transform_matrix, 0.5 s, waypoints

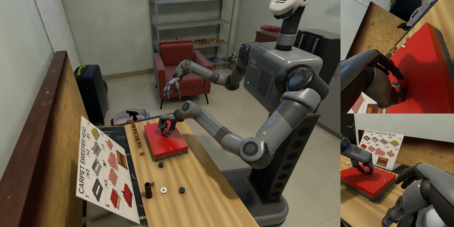R 481 -309 145, 0 59 -81, 90 36 26, 76, tips 17 1 125, 28 93 125, 6 93 125, -13 40 66. L 575 -49 80, 39 17 -90, -60 79 -11, 13, tips 16 -25 123, 25 -64 125, 6 -45 64, -14 -42 57. Base. Camera 633 766 748, -10 -82 -56, -99 13 -3
right matrix: -0.446 0.895 -0.004 0.481 0.722 0.362 0.589 -0.309 0.529 0.259 -0.808 0.145; gripper: 0.076; thumb: 0.017 0.001 0.125; index: 0.028 0.093 0.125; middle: 0.006 0.093 0.125; ring: -0.013 0.040 0.066
left matrix: -0.694 -0.602 0.395 0.575 -0.588 0.791 0.171 -0.049 -0.415 -0.114 -0.903 0.080; gripper: 0.013; thumb: 0.016 -0.025 0.123; index: 0.025 -0.064 0.125; middle: 0.006 -0.045 0.064; ring: -0.014 -0.042 0.057
base: 0.000 0.000 0.000

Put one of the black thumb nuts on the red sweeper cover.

right gripper: 0.051; thumb: 0.017 0.014 0.124; index: 0.027 0.080 0.125; middle: 0.006 0.080 0.125
left matrix: -0.694 -0.602 0.395 0.575 -0.588 0.790 0.171 -0.049 -0.415 -0.114 -0.903 0.095; gripper: 0.023; thumb: 0.017 -0.018 0.123; index: 0.026 -0.072 0.125; middle: 0.006 -0.044 0.071; ring: -0.014 -0.041 0.062
